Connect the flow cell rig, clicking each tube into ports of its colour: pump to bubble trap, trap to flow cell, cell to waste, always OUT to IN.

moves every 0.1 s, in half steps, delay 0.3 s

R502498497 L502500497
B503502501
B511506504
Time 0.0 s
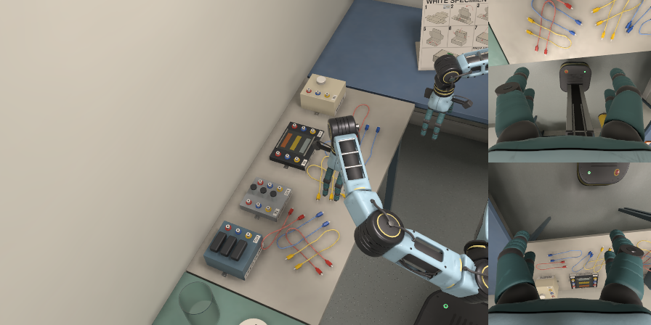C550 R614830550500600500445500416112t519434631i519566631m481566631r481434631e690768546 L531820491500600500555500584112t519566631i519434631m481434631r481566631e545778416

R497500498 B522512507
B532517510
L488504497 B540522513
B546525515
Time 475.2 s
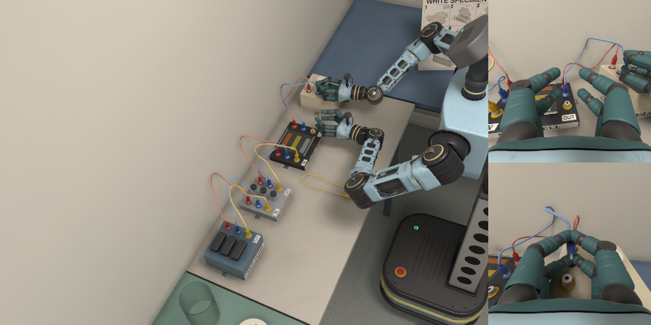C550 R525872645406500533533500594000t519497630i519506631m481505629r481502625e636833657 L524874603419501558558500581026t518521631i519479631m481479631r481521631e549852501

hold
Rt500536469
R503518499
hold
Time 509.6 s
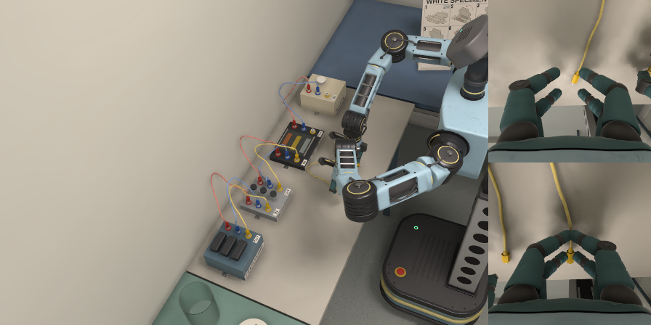C550 R549894565499600499551501586000t519497631i519506631m481512630r481490630e591809621 L536887531496600502549500587025t518521631i519479631m481479631r481521631e541803458

hold
hold
hold
L502506504500514500500t500497499i500504499m500504499r500496499
L502514508499528502500t500487495i500520492m500520492r500480492
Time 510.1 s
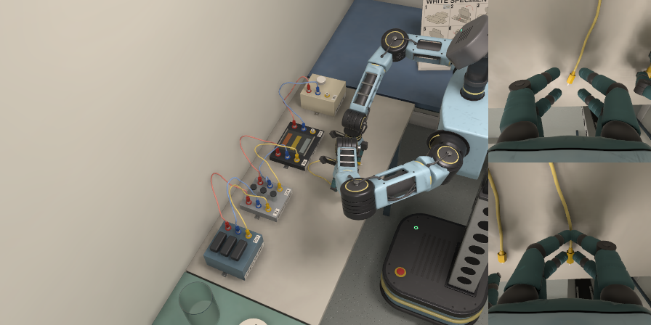C550 R549894566500600499551501586000t519497631i519506631m481512630r481490630e591809623 L537887532497600503549499587025t518521631i519479631m481479631r481521631e540803460

L502522511499538502500t500497499i500505499m500505499r500495499
L504528512499540502500t500487495i500520491m500520491r500481492
L504530512500542500500t500505502i500494503m500494503r500506503
L504534512500540500500t500495499i500509497m500508497r500491497
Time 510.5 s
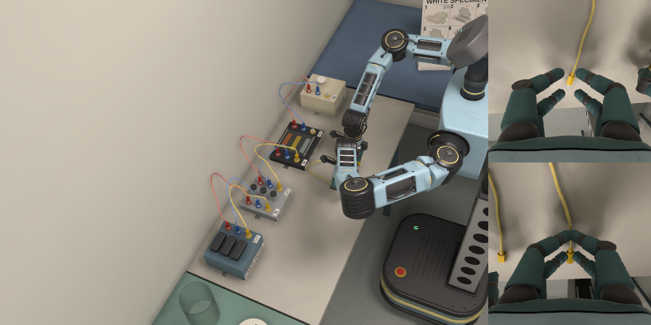C550 R549894566500600499551501586000t519497631i519506631m481512630r481490630e591809623 L537889533497600503557500582008t518513628i519489628m481489628r481511628e539804461

L502534508502528501500t500507503i500488505m500489504r500510504
L501532506t500505503
L503526502
L502518501t500502501r500504502
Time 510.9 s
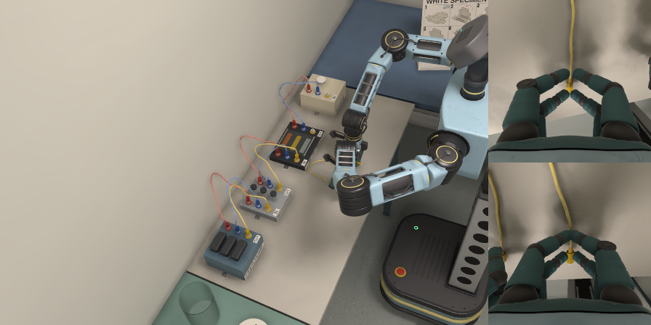C550 R549894566500600499551501586000t519497631i519506631m481512630r481490630e591809623 L537895535497600503574500567001t518511628i519494627m481493627r481507627e538806464

hold
Lm500499501
hold
Lr500502501
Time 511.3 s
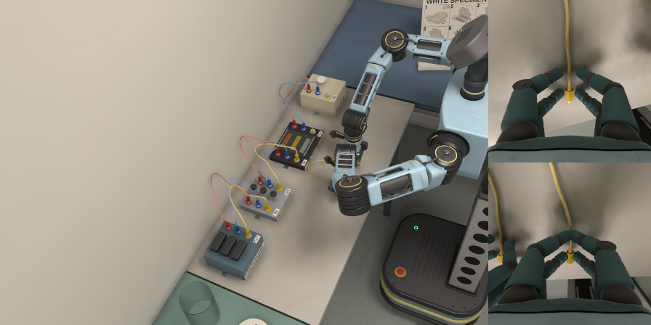C550 R549894566500600499551501586000t519497631i519506631m481512630r481490630e591809623 L537899536497600504577500564017t518517631i519483631m481484630r481516631e537808466

Lt500495500i500504500m500504500r500496500
hold
Lt500495500i500505500
Lt500495500i500504500m500504500r500496500
Lt500495500i500504500r500496500
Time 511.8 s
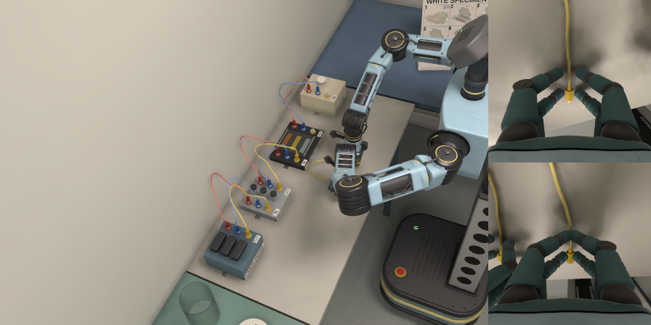C550 R549894566500600499551501586000t519497631i519506631m481512630r481490630e591809623 L537899536497600504577500564014t518514631i519484631m481484631r481515631e537808466

Lt500495500i500505500m500501500
Lt500495500m500499500r500501500
Lt500495500i500505500
Lt500494500i500505500
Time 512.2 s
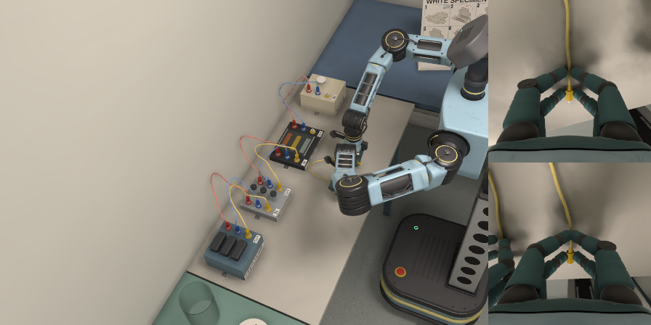C550 R549894566500600499551501586000t519497631i519506631m481512630r481490630e591809623 L537899536497600504577500564002t518508631i519489631m481487631r481513631e537808466

Li500506499
Li500508499
hold
hold
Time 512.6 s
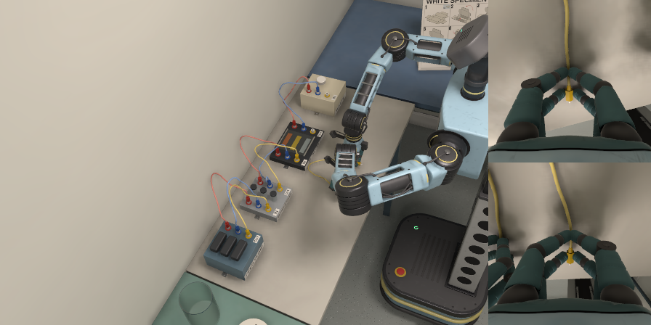C550 R549894566500600499551501586000t519497631i519506631m481512630r481490630e591809623 L537899536497600504577500564000t518505633i519491632m481486631r481513631e537808466

R502500501 Lt500483491i500523487m500518492r500482492
Lt500471481i500538471m500535478r500465478
Lt500465472i500546456m500542466r500458465
Li500545458r500459466
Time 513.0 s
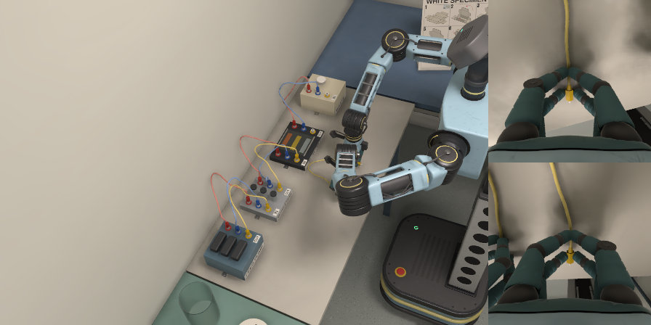C550 R549894566500600499551501586000t519497631i519506631m481512630r481490630e591809623 L537898536497600504577500564000t518505633i519492633m481486631r481513631e537808466

Lt500467474
hold
L504504500498500499500
hold
R502490501
R502476504
R504468517 L503488499
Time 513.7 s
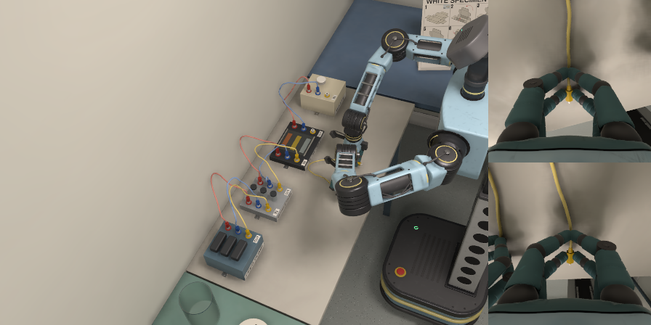C550 R549894566500600499551501586000t519497631i519506631m481512630r481490630e591809623 L537899536497600504577500564000t518503632i519493632m481489630r481510630e537808466

R508468536 L503464499
R509480556494494498500 L501434510503500495500
R509496568484486495500 L499414523508500488500
R510510570471476493500 L498410537516500479500
